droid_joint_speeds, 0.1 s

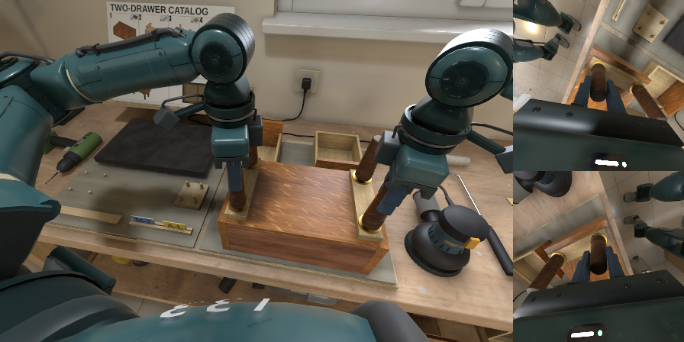R joints 113 23 -106 104 109 -79 163, 411 -48 236, 0 0 -100, -100 -6 -1, 27. L joints 85 54 -71 128 97 -104 -166, 345 195 239, 0 0 -100, 87 49 0, 27. Torso joints 491. Base. Head 26 45. Camera 102 36 541, 63 31 -71, 44 -90 0

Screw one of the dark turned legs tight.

[-0.19, 0.02, 0.04, 0.05, -0.19, 0.02, -1.06, 0.64, -0.02, 0.07, -0.25, 0.06, -0.16, 0.22, 1.10, 0.65, 0.063, 0.000, 0.000, 0.00, 0.00, 0.00]
